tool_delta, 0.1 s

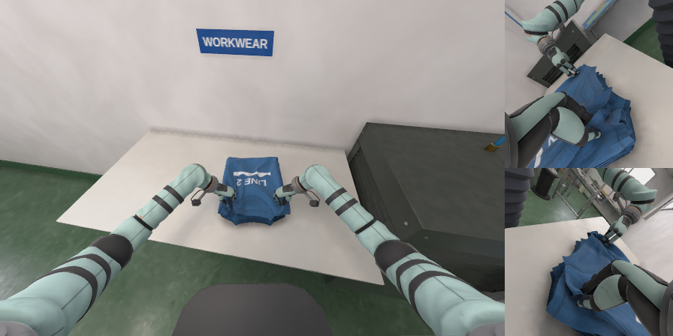R 118 606 370, 0 100 1, -99 0 14, 1, tips 12 29 106, 18 41 105, 3 44 107. L -98 606 373, 0 100 1, -99 0 -14, 1, tips 13 -28 105, 18 -42 105, 3 -42 106. Base. Head 0 45. Camera 687, 0 73 69, 100 0 0

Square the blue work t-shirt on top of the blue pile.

R500499499500500500499t508546469i495471481m502479487 L500500499500500500499t507456472i496529481m501515490 B500500500 E500499
